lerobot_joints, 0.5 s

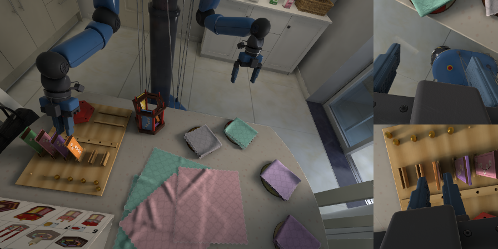R joints 22 13 86 3 -74 -7, 577 -400 193, 41 -11 -91, -26 -97 0, 22. L joints 29 -14 126 7 -99 -27, 365 340 243, 26 0 -97, 0 -100 0, 94. Torso joints 816. Base. Camera 965 -120 768, -55 22 -81, 16 98 15
{"right_j1.pos": 21.5, "right_j2.pos": 13.0, "right_j3.pos": 85.5, "right_j4.pos": 3.0, "right_j5.pos": -73.9, "right_j6.pos": -6.5, "right_grip.pos": 23, "left_j1.pos": 28.6, "left_j2.pos": -13.5, "left_j3.pos": 126.4, "left_j4.pos": 7.2, "left_j5.pos": -99.5, "left_j6.pos": -26.8, "left_grip.pos": 100, "t1.pos": 816.5, "forward.pos": 0.0, "left.pos": 0.0, "turn_left.pos": 0.0}

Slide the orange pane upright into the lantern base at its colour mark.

{"right_j1.pos": 21.4, "right_j2.pos": 13.8, "right_j3.pos": 82.2, "right_j4.pos": 2.9, "right_j5.pos": -71.3, "right_j6.pos": -6.5, "right_grip.pos": 23, "left_j1.pos": 28.6, "left_j2.pos": -13.5, "left_j3.pos": 126.4, "left_j4.pos": 7.2, "left_j5.pos": -99.5, "left_j6.pos": -26.8, "left_grip.pos": 100, "t1.pos": 816.4, "forward.pos": 0.1, "left.pos": 0.0, "turn_left.pos": 0.0}
